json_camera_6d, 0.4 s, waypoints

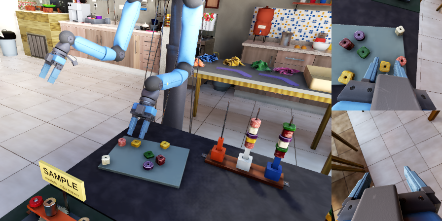R -592 -162 1055, -43 90 -5, -75 -33 58, 94. L -122 95 865, -31 93 -20, -91 -23 35, 44. Base. Camera 536, 6 -90 -43
{"right": {"position": [-0.592, -0.162, 1.055], "rotation": [-0.508, -0.286, -0.813, -0.745, -0.327, 0.581], "gripper": 0.094}, "left": {"position": [-0.122, 0.095, 0.865], "rotation": [-0.280, -0.290, -0.915, -0.908, -0.229, 0.350], "gripper": 0.044}, "base": [0.000, 0.000, 0.000]}

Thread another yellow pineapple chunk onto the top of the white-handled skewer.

{"right": {"position": [-0.592, -0.162, 1.055], "rotation": [-0.508, -0.286, -0.813, -0.745, -0.327, 0.581], "gripper": 0.094}, "left": {"position": [-0.124, 0.128, 0.881], "rotation": [-0.272, -0.297, -0.915, -0.912, -0.224, 0.344], "gripper": 0.044}, "base": [0.000, 0.000, 0.000]}
